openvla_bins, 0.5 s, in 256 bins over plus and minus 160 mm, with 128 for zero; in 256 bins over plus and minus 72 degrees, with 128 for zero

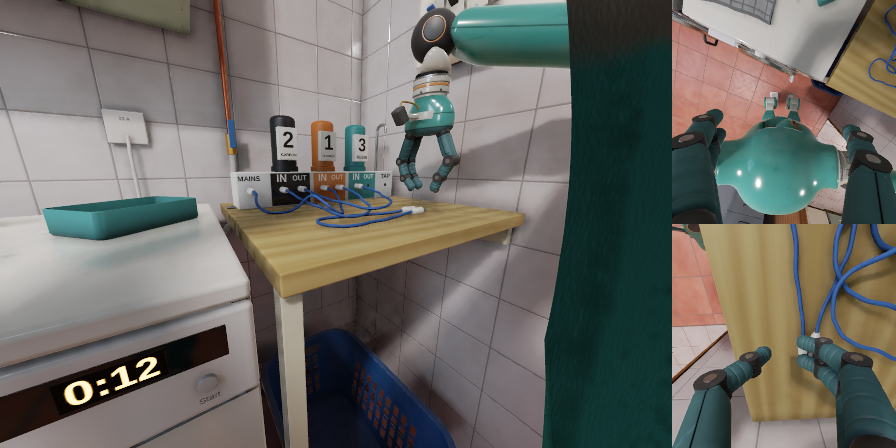R 172 -80 436, 5 95 30, -54 -22 81, 27, tips 0 -23 145, 12 22 147, -12 22 146. L -165 -312 -38, 0 97 24, 60 -19 78, 126, tips 0 75 145, 12 -74 147, -12 -74 147. Base. Camera 947, 0 -97 -24

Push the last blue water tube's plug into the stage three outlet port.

136 133 125 128 133 130 55 128 128 128 128 128 128 128 128 128 128 128 128 128 128 128 255 128 128 128 128 128 128 128 128 128 128 128 128
